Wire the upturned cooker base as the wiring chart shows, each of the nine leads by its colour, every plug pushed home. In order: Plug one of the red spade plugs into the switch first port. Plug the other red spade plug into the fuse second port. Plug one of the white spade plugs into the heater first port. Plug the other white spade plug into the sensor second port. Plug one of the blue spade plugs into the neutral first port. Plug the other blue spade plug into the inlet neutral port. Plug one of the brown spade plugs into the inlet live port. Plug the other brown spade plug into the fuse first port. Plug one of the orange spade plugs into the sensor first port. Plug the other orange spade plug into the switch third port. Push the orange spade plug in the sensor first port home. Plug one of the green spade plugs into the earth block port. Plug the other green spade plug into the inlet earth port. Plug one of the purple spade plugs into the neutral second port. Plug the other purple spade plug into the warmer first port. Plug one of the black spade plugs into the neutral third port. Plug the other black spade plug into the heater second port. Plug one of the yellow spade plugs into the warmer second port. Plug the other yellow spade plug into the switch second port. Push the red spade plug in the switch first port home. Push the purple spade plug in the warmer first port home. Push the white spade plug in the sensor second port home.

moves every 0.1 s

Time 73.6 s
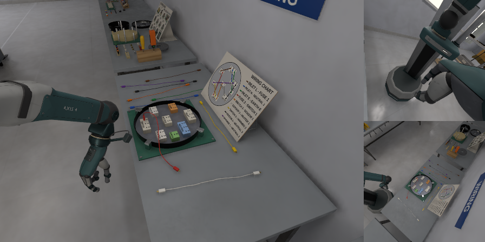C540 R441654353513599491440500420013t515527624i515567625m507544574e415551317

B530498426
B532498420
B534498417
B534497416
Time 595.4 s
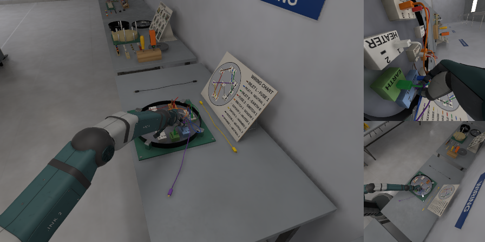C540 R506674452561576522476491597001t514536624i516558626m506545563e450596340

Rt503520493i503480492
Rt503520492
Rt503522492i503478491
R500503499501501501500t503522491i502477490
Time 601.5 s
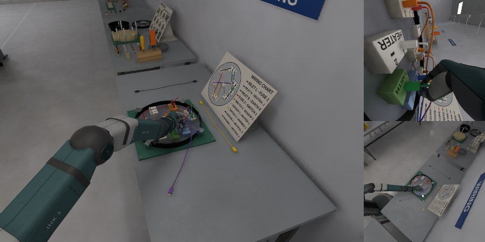C540 R505675451563571531479478595000t512536623i516557627m507544563e450595340

R502492502483497503500
R502491501486498502500
R501491499494499501500
hold
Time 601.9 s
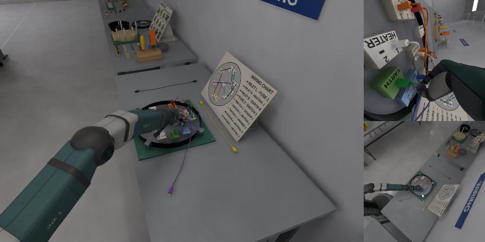C540 R506672451561577521477492597000t513536624i516557627m507544563e450595340

R500498500
hold
R499499501
hold
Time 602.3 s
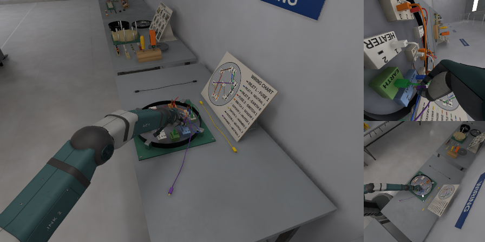C540 R505672451561577521477492597000t513536624i516557627m507544563e450595340

R500500500
hold
hold
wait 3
R499499500
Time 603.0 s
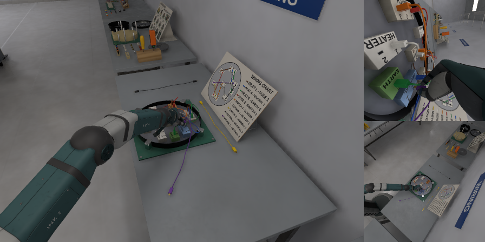C540 R506672451561577521477492597000t513536624i516557627m507544563e450595340

hold
hold
hold
Rt504523492i505472488m500501499
Rt504517494i504478491
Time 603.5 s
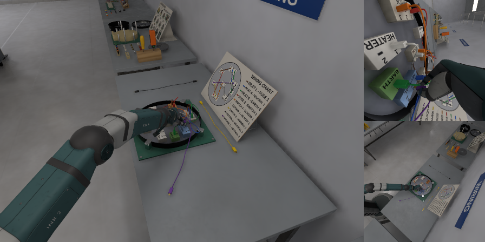C540 R505672451561577521477492597001t513535624i516556627m507545563e450595340

Rt503514496i503482493
Rt503513497i502485495
Rt503511497i502487496
Rt503510497i502489496
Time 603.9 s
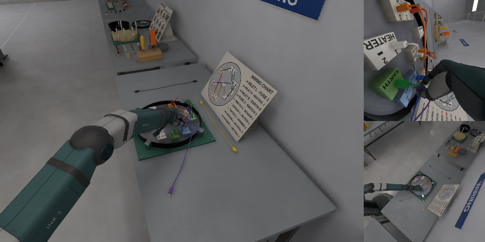C540 R505672451561577521477492597002t514533625i516556627m507545562e450595340

Rt502509498i501489497m500500501
Rt502511497i502488496m500499502
Rt503519494i504480493m500499503
Rt504528489i506471487m500500502
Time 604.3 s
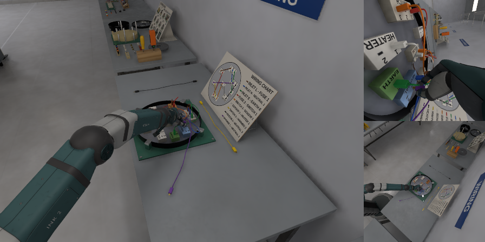C540 R505672451561577521477492597000t513534625i525553627m507544565e450595340

Rt504530488i501470485m500501500
Ri496474487m500501498
Ri502472486
Rt513527490i504472486
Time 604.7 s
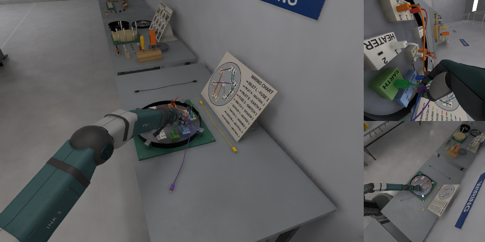C540 R505672451561577521477492597000t504536623i517552626m507545563e450595340

hold
hold
hold
Rt513522493i503478490m500500499
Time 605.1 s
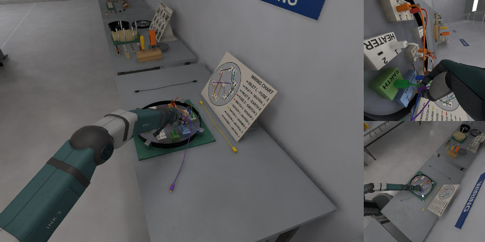C540 R505672451561577521477492597000t503536623i517552626m507545563e450595340

Rt513517496i503482493
Rt513514497i502486494
Rt512512498i501488496
Rt511512498i502489497
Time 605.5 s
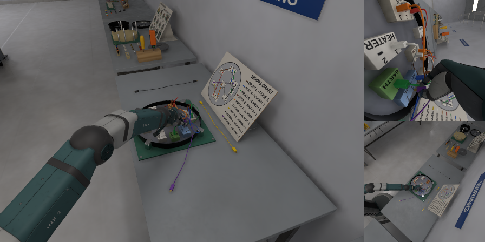C540 R505672451561577521477492597002t509533625i517554626m507545562e450595340

Rt508512498i501490497m500500501
Rt506511498
Ri501490497m500499502
Rt504511497i501490497m500499503
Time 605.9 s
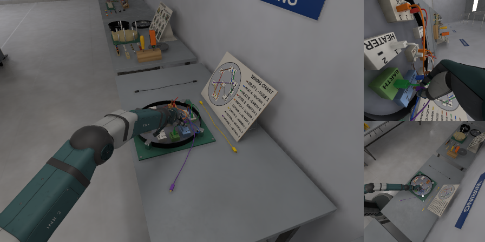C540 R505672451561577521477492597003t512532626i516554626m507545564e450595340

Rt503511497i501491497m500499503
Rm500500503
R500498500t503513497i502489497
R500492500t504515496i502489496m500500499
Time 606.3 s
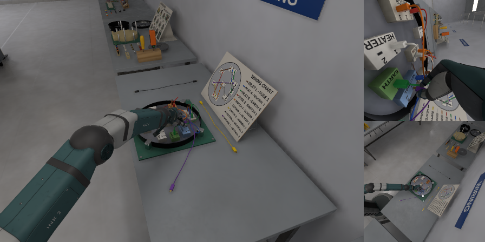C540 R505671451561577521477492597003t512531626i517553626m507544567e450594340

R500484500t504516496i502489496m500500498
R500475500m500500497
R500472500t503515496
R500474500m500501498
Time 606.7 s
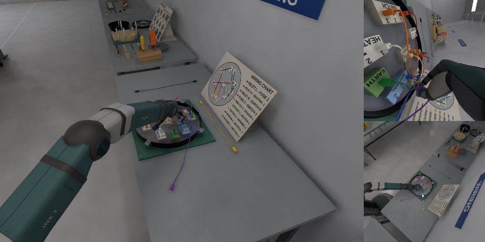C540 R505662451561577521477492597002t513532626i517554626m507544564e449589339

R500482500
R500491500
hold
hold
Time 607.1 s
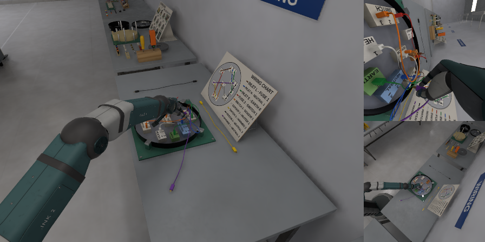C540 R505658452561577521477492597003t513532625i517554626m507545563e449586338

R494500499502502504500
R488499498504505508500t504517495i502484494
R481498497506509514500t504518495i502483494
R476497496507511518500
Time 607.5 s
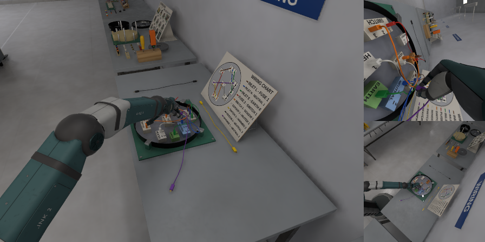C540 R499658451551583521487483598002t513532625i516554626m507545563e447583337

R473497495508512520500
R472497495509513520500
R472498495508513521500
R473499496508513521500
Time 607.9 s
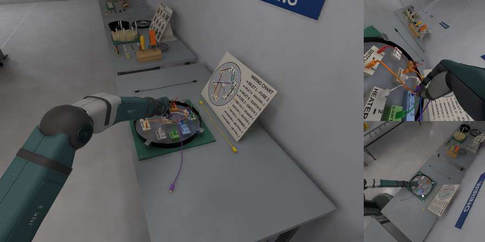C540 R487657449529592525512471595003t512532626i516553626m507545563e444576335

R474499496508513521500
R474499495508512521500
R475499495507512521500
R475500495507512521500
